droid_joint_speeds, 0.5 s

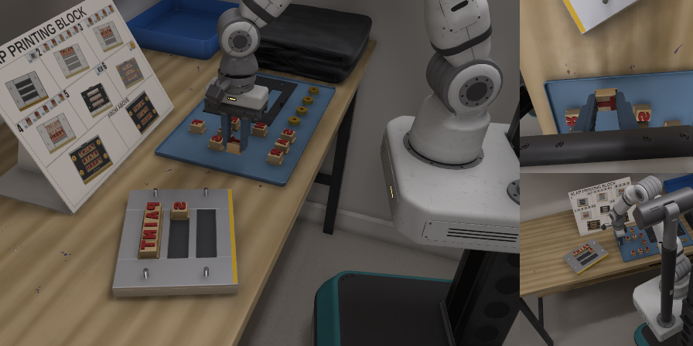R joints -12 21 121 0 38 116, 489 88 71, 0 0 -100, 97 -25 0, 25. Torso joints 434. Camera 397 988 655, 4 -81 -59, -100 -8 5

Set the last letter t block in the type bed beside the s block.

[-0.43, 0.30, -0.55, 0.00, 0.24, -0.08, 0.83, 0.000]
